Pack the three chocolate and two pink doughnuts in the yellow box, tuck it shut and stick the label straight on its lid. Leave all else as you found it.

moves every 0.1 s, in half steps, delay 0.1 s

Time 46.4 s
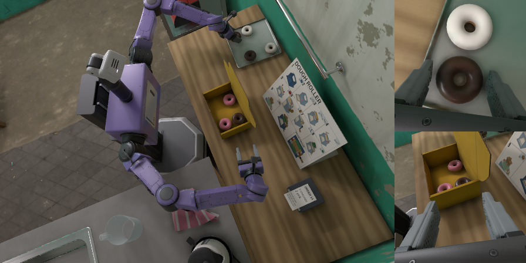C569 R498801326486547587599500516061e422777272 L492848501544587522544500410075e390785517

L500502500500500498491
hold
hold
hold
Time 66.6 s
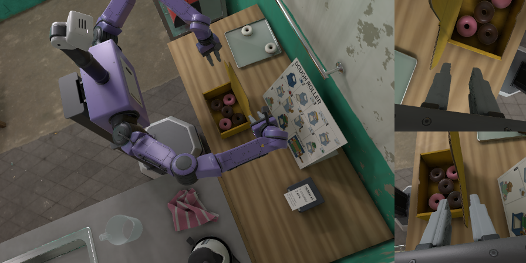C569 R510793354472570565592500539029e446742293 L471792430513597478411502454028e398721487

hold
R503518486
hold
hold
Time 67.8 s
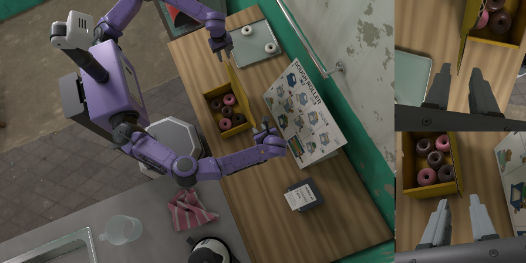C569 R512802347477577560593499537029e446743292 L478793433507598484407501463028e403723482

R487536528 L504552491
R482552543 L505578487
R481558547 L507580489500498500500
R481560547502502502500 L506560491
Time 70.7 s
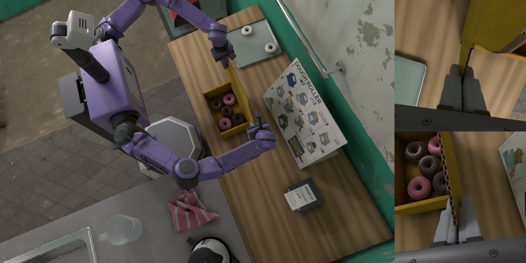C569 R507816358482576562596500528007e445748291 L479806430508598485411501455007e406729481

R480500497500550500500 L484500488500450500500
R482500500500550500500 L484500488500450500500e493476494
R482500500500550500500 L487500487500450498500
R481500502500550498500 L485500486500450498500
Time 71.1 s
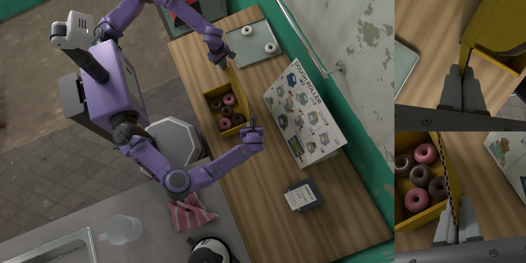C569 R503816358502576565600500497006e435748279 L476807428513598488428501430007e404725481

R481500504500550498500 L487500485500450498500
R481500504500550498500 L487500485500450500500
R480500506500550498500 L488500483500450500500
R480500506502548498500 L490500481500450498500
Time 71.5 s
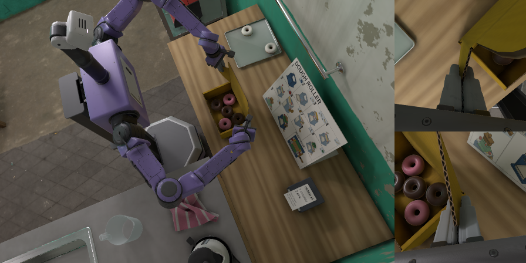C569 R501816358518576562596499474007e430748274 L474807426517598491447502415007e404723480

R480502508502548498500 L490500481500450498500
R481502510502548498500 L490502481498450498500
R481502510502550498500 L492502480498450498500
R481502512502550498500 L492502480498450498500
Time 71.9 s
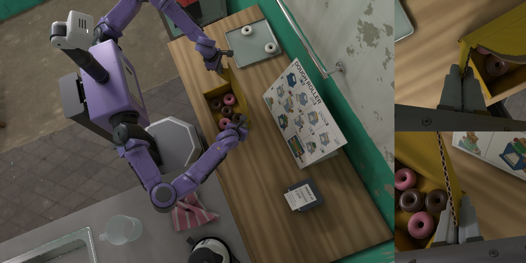C569 R498816359535575556586498449007e424749270 L473807423520598496471502404007e404720477

R483502512504550499500 L494502480499450496500
R485502513505548497500 L495502478499450496500
R484502515505548497500 L497502479499452496500e507484463
R484502515505548497500 L497502479499452496500
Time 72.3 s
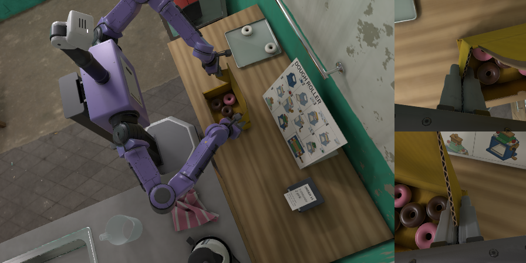C569 R495816361552573544567498426006e423750269 L472807420523597502502502400007e405717472

R486502515505550497500 L499502479499452496500
R488504516505548495500 L499504479497452493500
R487508513509544488500 L493508478499456485500
R483512511513540480500 L487512476503462476500
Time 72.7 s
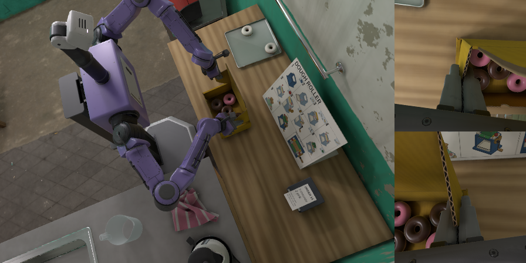C569 R493817363564570531545499411007e428749273 L471808417525596508528501404007e406715466

R482516506517530471500 L478518479508472467500
R481520502518520467500 L474522480511480461500
R482524498519510463500 L471526483513490460500
R482524496517504463500 L471528485516496458500
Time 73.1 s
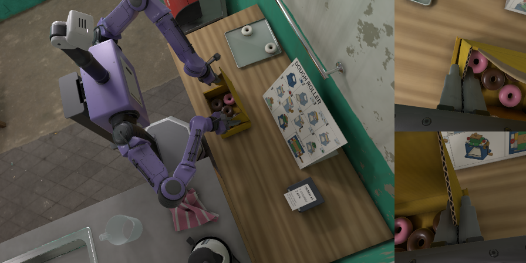C569 R490819364579555528532502405007e431752275 L468811414541589517541499409007e404711458

R483524494515500462500 L472530487515500460500
R486522497513500468500 L478528489514502466500
R490516498509500477500 L485520493510502476500
hold
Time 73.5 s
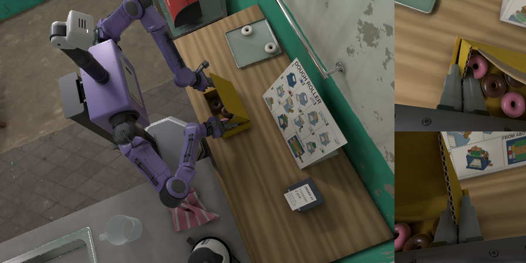C569 R488822363588537531532503405007e432756276 L464814412556579523542497409007e404708449

L497506497501502494500
hold
hold
hold
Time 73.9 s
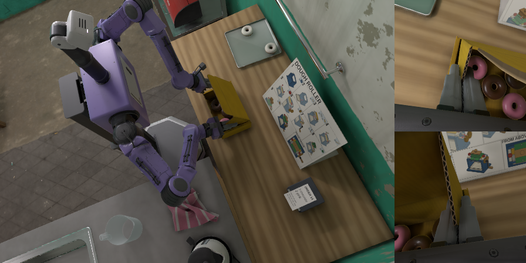C569 R488823363589534531532503405007e433757277 L464815412559577524541497409007e404708446

L500502498502502500518
hold
hold
L500500500500500500500
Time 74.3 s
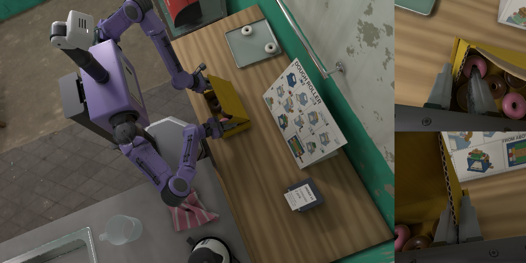C569 R488823363589534531532503405007e433757277 L464815412559577524540497409025e404709445

L489482495
L466454486
L450432476504506501500
L447432470509516506503
L456442467514526509505
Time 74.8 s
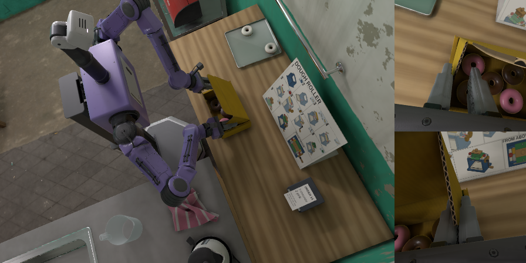C569 R488823363589534531532503405007e432757276 L459809410560577524539498408026e399703446

L468454468517534514500
L475460468519538515503
L477462468519538517500
L479462466519540517503
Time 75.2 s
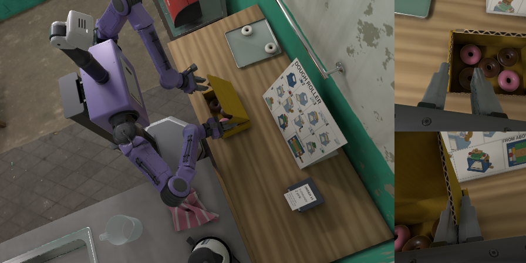C569 R487823363589534531532503405007e432757276 L453801404558579520522509403033e395699447

L481462467519542517500
L483462465521544517503
L489462467521542517500
L499460467521542517504
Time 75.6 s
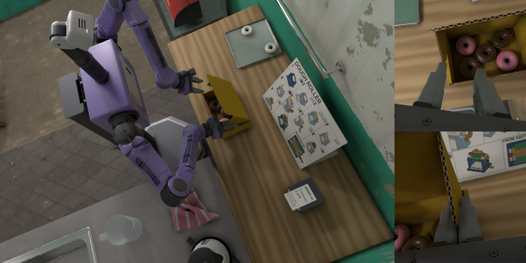C569 R487823363589534531532503405007e432757276 L450796400556581517502519402039e393697449

L507462471519540515500
L518464473519538515505
L526468477517538514500
L538466478517536514505
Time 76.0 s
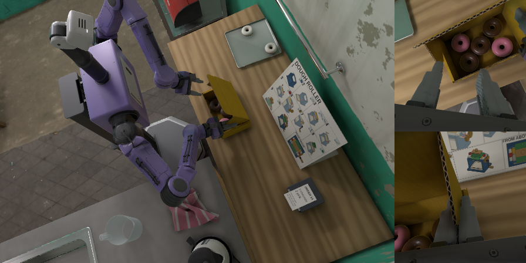C569 R487823363589534531532503405007e432757276 L451789394552585514476530408048e392696450

L548466480517538514500
L556464480517538514505
L560464479519540515500
L562464479519540515505
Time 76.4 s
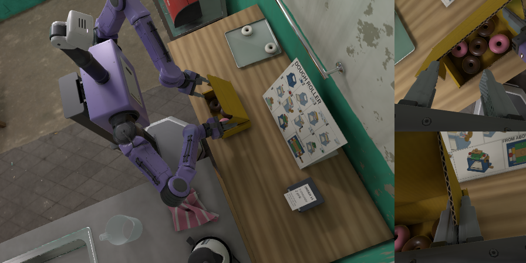C569 R487823363589534531532503405007e432757276 L458784391547587512455535418058e395699449

L562462479519540515500
L562462479519540515505
L562462479519540515500
L553468481516534512500e526530475
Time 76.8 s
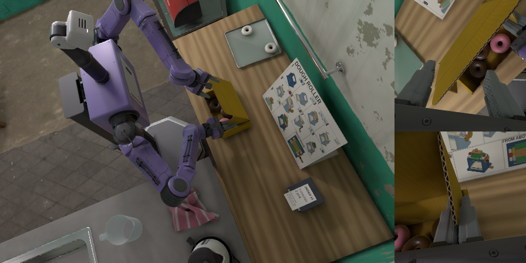C569 R487823363589534531532503405007e432757276 L468778388542590512436539434068e399703445

Le533540501
Le539550525
L506498501502504500500e546562541
L503498503e546568543
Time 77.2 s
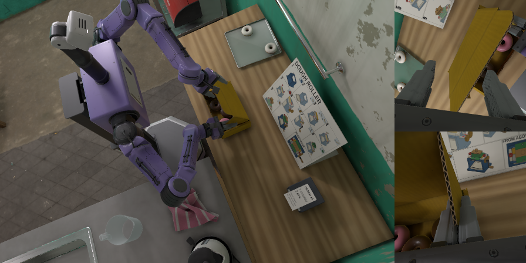C569 R487823363589534531532503405007e432757276 L473774386540591512427539444068e404710447

Le544572539
Le540576532
L500500500500500500504e537578525
L515498497503508503500e528562502
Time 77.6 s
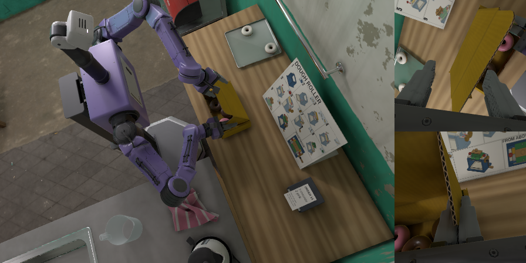C569 R487823363589534531532503405007e432757276 L474774386540591512426539445068e411721453

L535494490510520509500e516538473
L553510483516532512500
L562536479517536514500
L536556477514530509500
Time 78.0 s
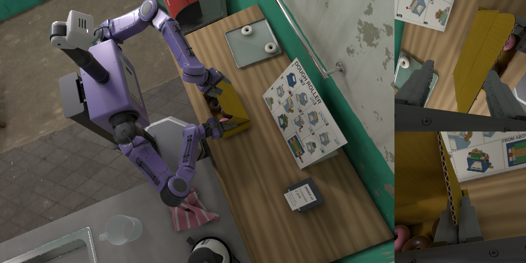C569 R487823363589534531532503405007e432757276 L478774385537592512421539452072e413726449

L497560477509518506500
L466554478
L455552482
L464558486
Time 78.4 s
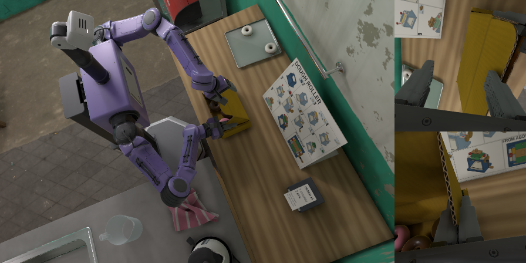C569 R487823363589534531532503405007e432758276 L480782381535593514414537466071e415730444

L476566490
L489568495
L500566500500500500494
L509562504
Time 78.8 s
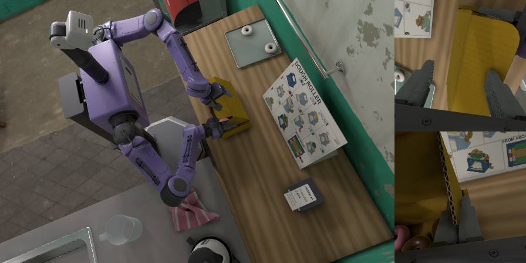C569 R487823363589534531532503405007e433758276 L475791379535593513414537466072e416734445

L517554508500500502490
L521546509499500504500
L523538509499500504487
L521532509497500505500
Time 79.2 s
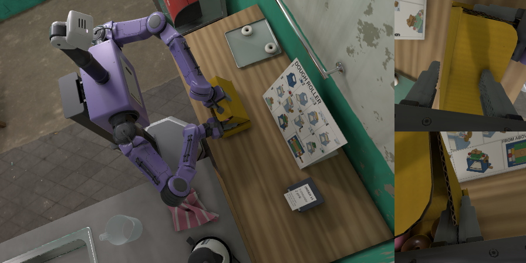C569 R488823363589534531532502405006e433757277 L476799379533593513413536466056e417738445

L519526508496500507487
L517520506495498511500
L513518505495498513490
L511518505494498515500
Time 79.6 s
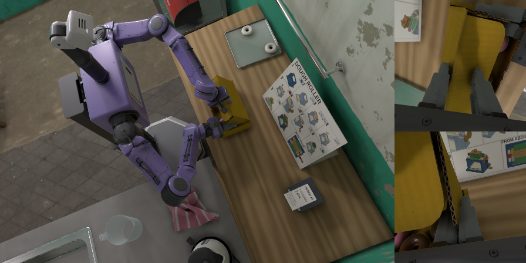C569 R488823363589534530531502405007e433757277 L479803380529595511411531466032e417741444

L509520504493498513490
L509518504497498505493
L507518504501498494493
L509514504506500483494
